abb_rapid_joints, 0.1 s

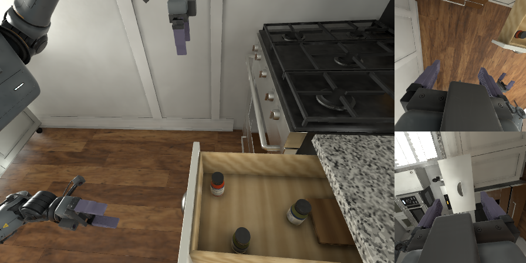R joints 9 51 -81 126 84 -17 105, 415 -243 789, 100 -7 -5, -5 0 -100, 94. L joints 131 1 -146 49 -85 65 119, 612 189 1084, 0 0 -100, 0 -100 0, 94. Torso joints 585. Base. Camera 713 -419 1323, -9 69 -72, 100 7 -6
T_ROB_R: MoveAbsJ [8.5,51.4,-81.0,126.3,83.7,-17.3,104.8], vmax, fine, tool0;
T_ROB_R: g_MoveTo 94.0;
T_ROB_L: MoveAbsJ [130.8,0.6,-146.1,48.6,-84.8,64.5,119.0], vmax, fine, tool0;
T_ROB_L: g_MoveTo 94.0;
Set_torso [585.0];
Set_base [0.0,0.0,0.0];

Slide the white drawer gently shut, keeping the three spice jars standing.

T_ROB_L: MoveAbsJ [130.7,0.6,-146.2,48.6,-84.8,64.6,118.9], vmax, fine, tool0;
Set_base [51.8,9.7,1.1];
